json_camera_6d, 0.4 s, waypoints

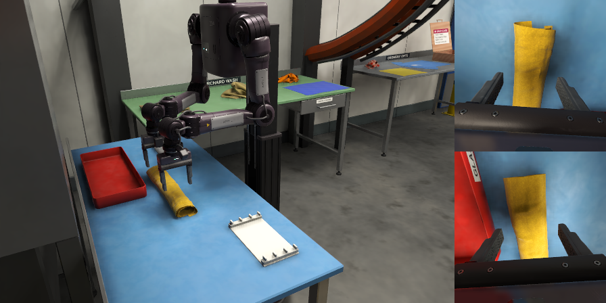R -278 39 1442, 5 92 39, 89 -22 39, 87. L -178 115 1256, 5 92 39, -89 22 -39, 84. Base. Camera 677, -3 -92 -39
{"right": {"position": [-0.278, 0.039, 1.442], "rotation": [-0.445, -0.333, 0.831, 0.894, -0.216, 0.392], "gripper": 0.087}, "left": {"position": [-0.178, 0.115, 1.256], "rotation": [0.445, 0.331, -0.832, -0.894, 0.216, -0.392], "gripper": 0.084}, "base": [0.000, 0.000, 0.000]}

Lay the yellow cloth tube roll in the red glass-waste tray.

{"right": {"position": [-0.278, 0.093, 1.465], "rotation": [-0.445, -0.334, 0.831, 0.895, -0.197, 0.400], "gripper": 0.084}, "left": {"position": [-0.178, 0.169, 1.279], "rotation": [0.445, 0.335, -0.830, -0.895, 0.200, -0.399], "gripper": 0.084}, "base": [0.000, 0.000, 0.000]}
